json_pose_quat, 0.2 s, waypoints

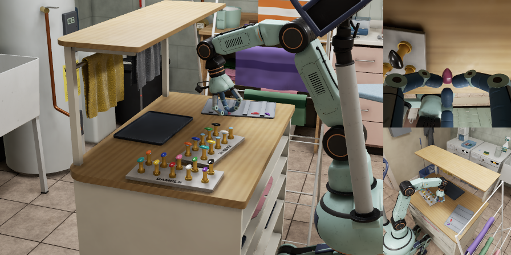R 396 -116 928, -32 1 -95, -51 -85 17, 14, tips 0 -16 133, 14 9 133, -11 6 130. Base. Camera -60 1735 1600, 29 -89 -36, -95 -31 0
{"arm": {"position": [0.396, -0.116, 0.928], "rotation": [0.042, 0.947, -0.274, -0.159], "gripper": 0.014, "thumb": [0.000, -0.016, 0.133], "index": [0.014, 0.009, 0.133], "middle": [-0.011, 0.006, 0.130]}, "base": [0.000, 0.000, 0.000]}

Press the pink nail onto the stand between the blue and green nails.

{"arm": {"position": [0.409, -0.060, 0.928], "rotation": [0.043, 0.951, -0.264, -0.158], "gripper": 0.000, "thumb": [0.000, -0.014, 0.131], "index": [0.011, 0.005, 0.131], "middle": [-0.010, 0.006, 0.130]}}
